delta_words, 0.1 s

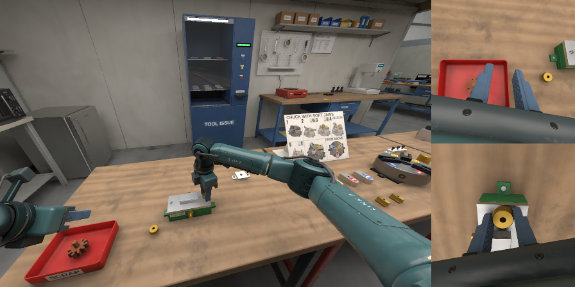R -39 436 405, 0 100 0, 46 0 -89, 30. L -363 340 248, 0 75 66, 100 0 0, 30. Base. Camera 507, 0 46 89, 100 0 0

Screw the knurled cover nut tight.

R right 0 cw 12 close 30 L right 0 B500500500
